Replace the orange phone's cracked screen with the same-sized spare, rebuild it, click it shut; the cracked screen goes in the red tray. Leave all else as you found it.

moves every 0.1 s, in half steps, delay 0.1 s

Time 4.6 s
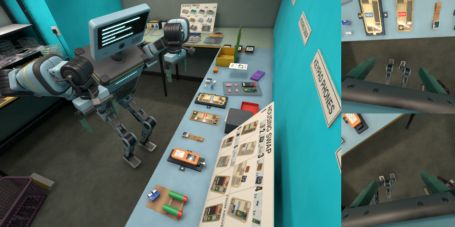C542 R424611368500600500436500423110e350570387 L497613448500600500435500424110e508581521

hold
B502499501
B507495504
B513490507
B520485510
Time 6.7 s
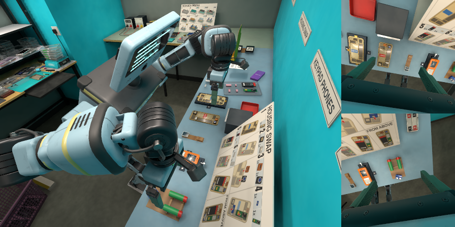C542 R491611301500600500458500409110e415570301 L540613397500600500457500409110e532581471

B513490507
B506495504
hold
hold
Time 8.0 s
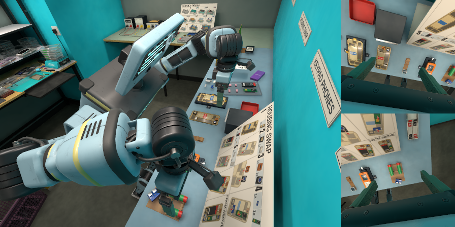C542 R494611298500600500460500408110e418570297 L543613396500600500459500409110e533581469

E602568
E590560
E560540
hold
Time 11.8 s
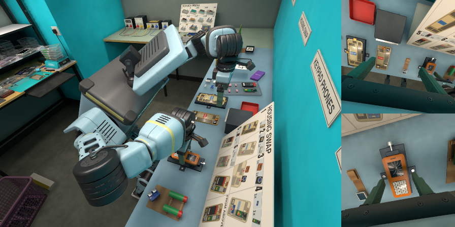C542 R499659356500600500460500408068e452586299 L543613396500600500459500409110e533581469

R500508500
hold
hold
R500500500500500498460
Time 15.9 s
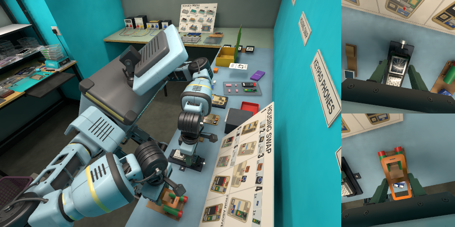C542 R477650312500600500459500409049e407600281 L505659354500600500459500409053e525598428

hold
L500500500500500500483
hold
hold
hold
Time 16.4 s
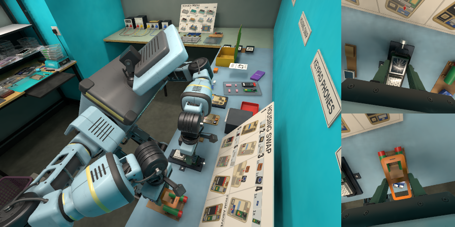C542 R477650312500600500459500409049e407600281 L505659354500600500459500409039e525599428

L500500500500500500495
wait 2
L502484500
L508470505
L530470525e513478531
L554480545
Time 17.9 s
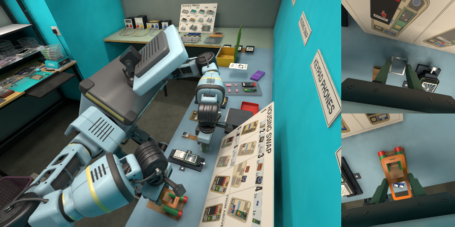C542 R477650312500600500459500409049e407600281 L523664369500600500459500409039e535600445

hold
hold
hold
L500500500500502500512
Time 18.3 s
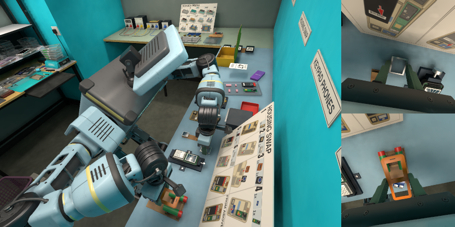C542 R477650312500600500459500409049e407600281 L523667369500600500459500409039e535602445

hold
hold
hold
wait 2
L500488500
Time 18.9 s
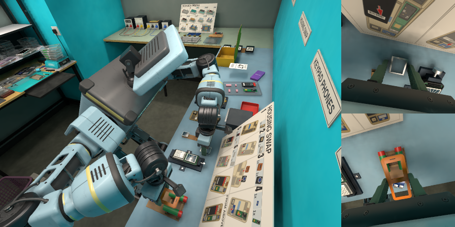C542 R477650312500600500459500409049e407600281 L523667369500600500458500409051e535602445

L498472498
L491450491
L479440484500498500500
L457452464
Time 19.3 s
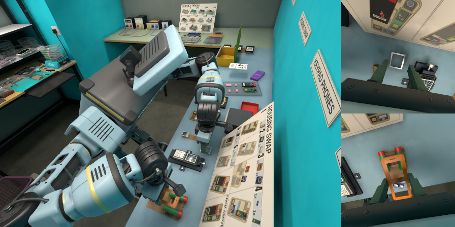C542 R477650312500600500459500409049e407600281 L522659368500600500458500409051e534599444

L439474448e463478444
L433490444
L439498448
L459510466
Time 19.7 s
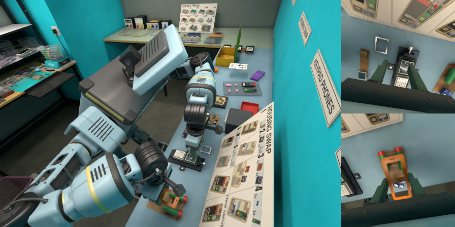C542 R477650312500600500459500409049e407600281 L508654356500600500459500409051e525595431

L481516484
L494512495
hold
L500500500
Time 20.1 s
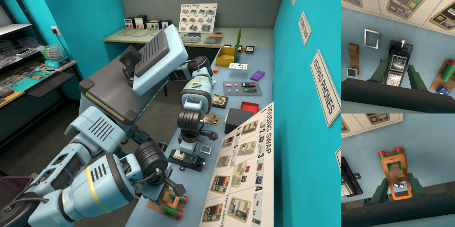C542 R477650312500600500459500409049e407600281 L505656354500600500459500409051e524597429

hold
hold
L500508500
L500514500
L500516500
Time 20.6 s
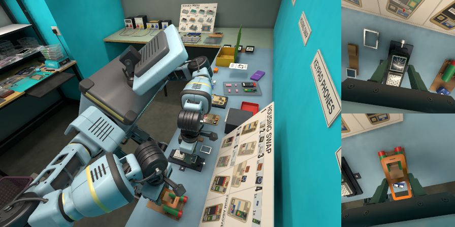C542 R477650312500600500459500409049e407600281 L505657354500600500459500409051e524597429

L502514500
hold
L500502500
L500500500500500500482
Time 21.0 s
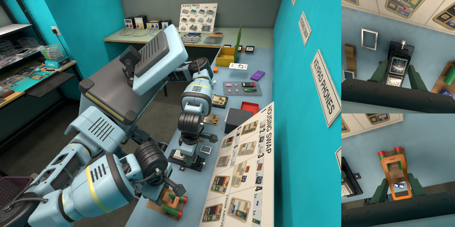C542 R477650312500600500459500409049e407600281 L505660354500600500459500409051e525598428

hold
L500500500
hold
hold
L500500500500500500496
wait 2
L500484500
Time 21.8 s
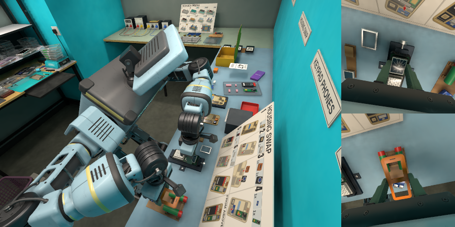C542 R477650312500600500459500409049e407600281 L505660354500600500459500409035e525598428

L503470506
L519468532
L535474559e532476565
L549484581e540478584
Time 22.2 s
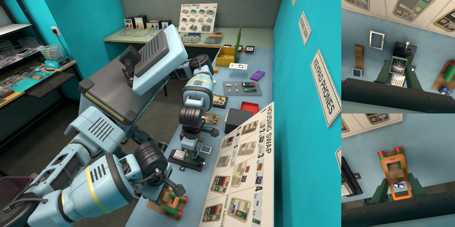C542 R477650312500600500459500409049e407600281 L508654359500600500459500409035e526596431

Re502506498 L552494593500500500500
L555500596
L555500596
L555500596
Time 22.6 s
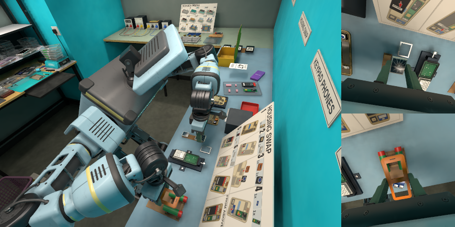C542 R477650312500600500459500409049e407601281 L519653378500600499459499409035e535593451

L555500596e519504600
L554502593e511502597
L554500593e505506597
L555500596e501514597
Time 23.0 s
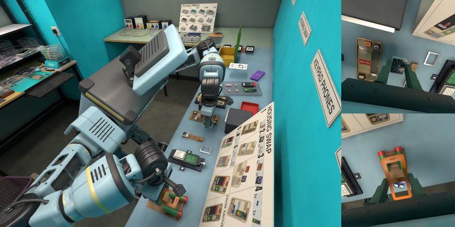C542 R477650312500600500459500409049e407601281 L531653399500600499459499409035e540595473

L555500596e495516594
L555500596e490516591
L556500594e484516587
L556500594e480518583
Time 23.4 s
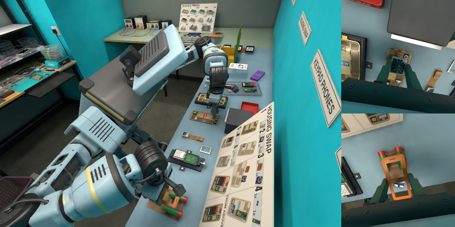C542 R477650312500600500459500409049e407601281 L544653420500600499458499409035e539598495

L560500590e479520572
L573500575e483516553
L587500556502498500500e492510525
L598500523
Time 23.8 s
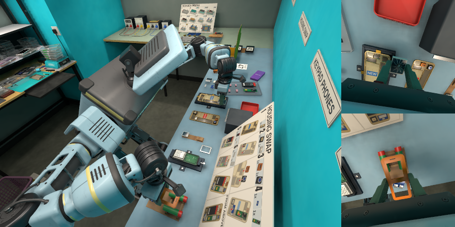C542 R477650312500600500459500409049e407601281 L558653438500600499459499409035e534602511

L603502493
L605502472
L602502461e526500418
L588506460e522498416
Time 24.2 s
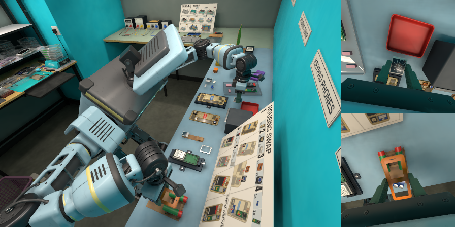C542 R477650312500600500459500409049e407601281 L583653435499600500459499409035e539603498

L571512466
L544522478
L519528488
L505518494
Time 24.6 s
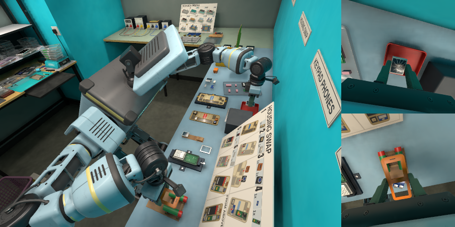C542 R477650312500600500459500409049e407601281 L594656431500600500459500409035e542605488

hold
hold
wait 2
L497510494
L495520489
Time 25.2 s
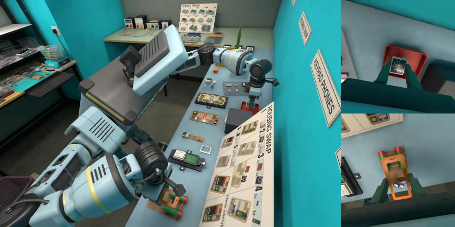C542 R477650312500600500459500409049e407601281 L594658430500600500459500409035e542606487

L497528490
L499530494
L498524498
L500516502
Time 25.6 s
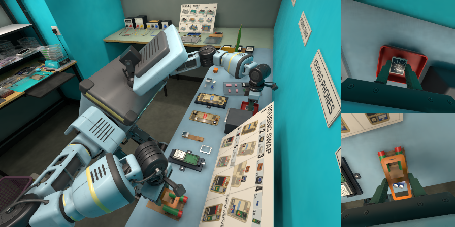C542 R477650312500600500459500409049e407601281 L593664428500600500459500409035e543609487

hold
hold
hold
L500500500500500500510
hold
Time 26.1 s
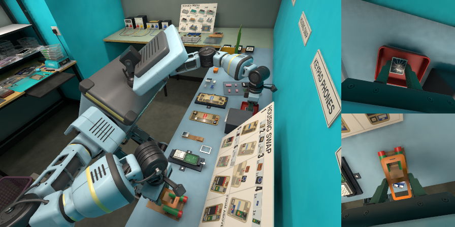C542 R477650312500600500459500409049e407601281 L593665429500600500459500409035e543610487

hold
hold
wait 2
L500486500
L500468502
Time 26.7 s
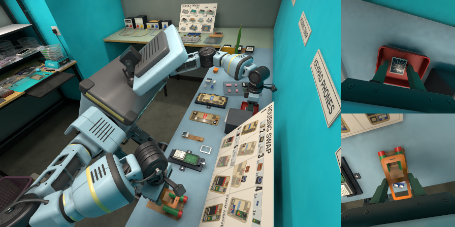C542 R477650312500600500459500409049e407601281 L593665429500600500459500409045e543609487

L495446512500494500500
L487436529500484500512e489464527
L477454550500474500500
L469482569500466500500
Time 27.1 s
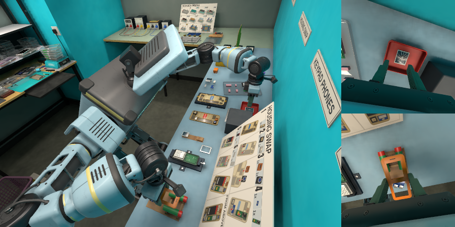C542 R477650312500600500459500409049e407601281 L591653433500600500467500406054e541605490

L467500577500464500500
L467500575500464500500
L467500575500462500500
L467500573500462500500
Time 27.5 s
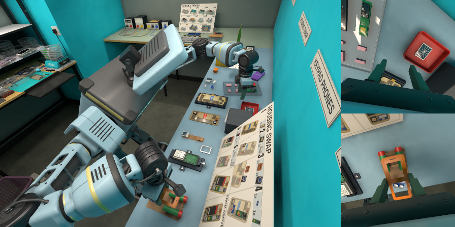C542 R477650312500600500459500409049e407600281 L583653451501600499497499400057e534604512

L467500573502464502500e464504567
L467500575502464502500e462504563
L467498575500462500500
L467500575500462500500
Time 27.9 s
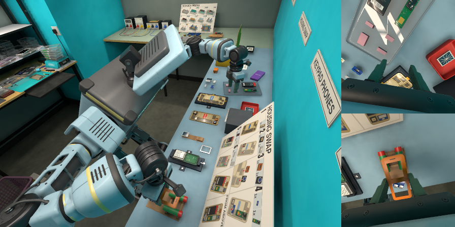C542 R477650312500600500459500409049e407601281 L577653466500600500522500402057e528605523

L467500575500464500500
L467500573500464502500
L467500573500462502500
L467500575500462500500
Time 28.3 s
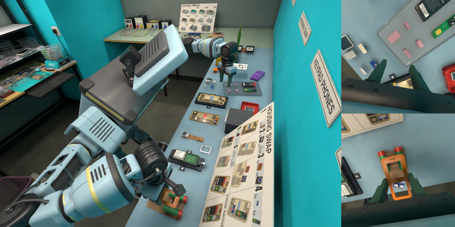C542 R477650312500600500459500409049e407601281 L569653482500600500548500412057e518610536

L467500575502462500500
L467498575502464500500
L467498575500464500500
L467500575500462500500
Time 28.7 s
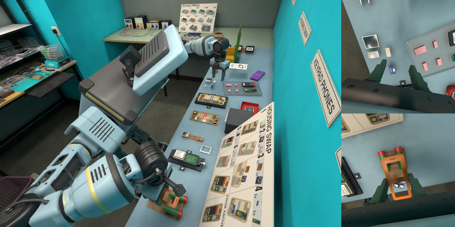C542 R477650312500600500459500409049e407601281 L561653500501600500573499432057e504618548

L467502575500462500500
Re500502500 L469504571500464500500e445520527
L474518560502470502500
L480534546502478502500
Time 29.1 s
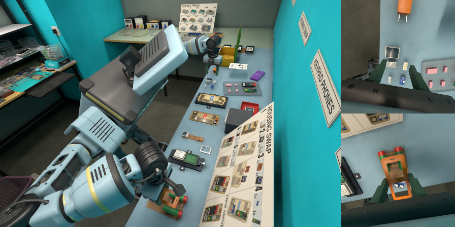C542 R477650312500600500459500409049e407601281 L555654514501600500588499452057e494623553

L488538525500488500500
L495534510
L500520502
hold
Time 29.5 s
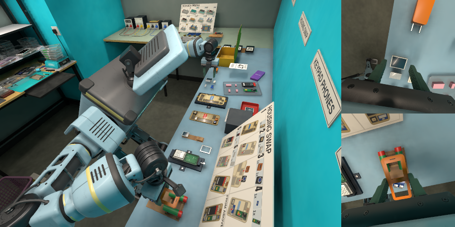C542 R477650312500600500459500409049e407601281 L553661519500600500591500459057e488625556

hold
hold
L500512498
L500524496
L500526496
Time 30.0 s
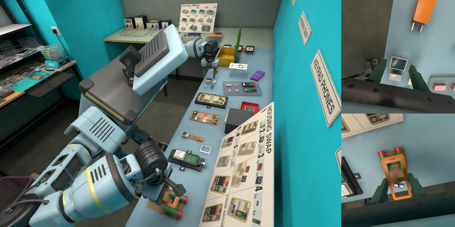C542 R477650312500600500459500409049e407601281 L553664519500600500591500458057e487625556

L502520498
L500512500
L500504500
hold
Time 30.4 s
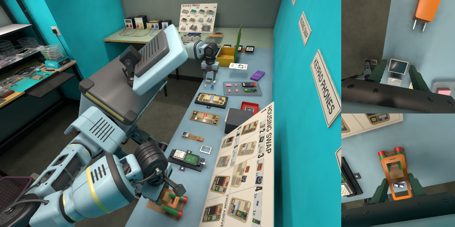C542 R477650312500600500459500409049e407601281 L553667519500600500591500458057e487625556

L500500500500500500483
hold
hold
hold
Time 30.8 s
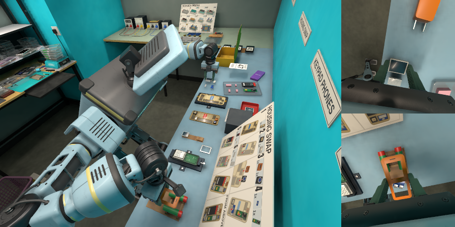C542 R477650312500600500459500409049e407601281 L553667519500600500591500458044e487625556

hold
L500500500500500500496
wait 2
L504496504
L505492511
L508494517
L508500521
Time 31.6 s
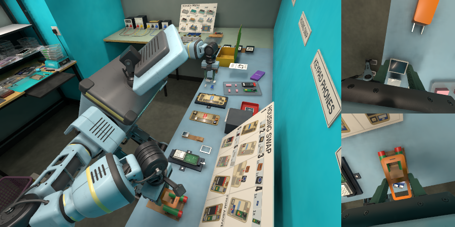C542 R477650312500600500459500409049e407601281 L554666520500600500591500458043e487625556

L507504515
L505506509
L502504504
L500502502
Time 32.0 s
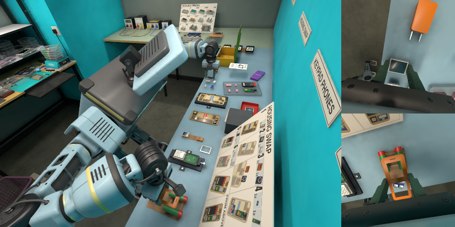C542 R477650312500600500459500409049e407601281 L555667523500600500591500458043e487625556

hold
hold
L500500500500500500510
L500500500500500500508
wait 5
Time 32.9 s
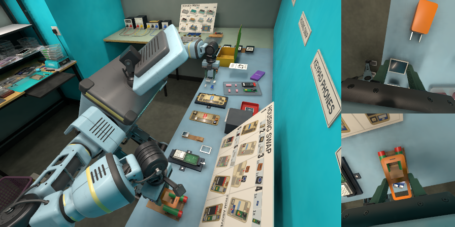C542 R477650312500600500459500409049e407601281 L555667523500600500591500458051e487625556

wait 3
L500486500
L500476500500504500500
L500482498500524500500
L500494500500546500500
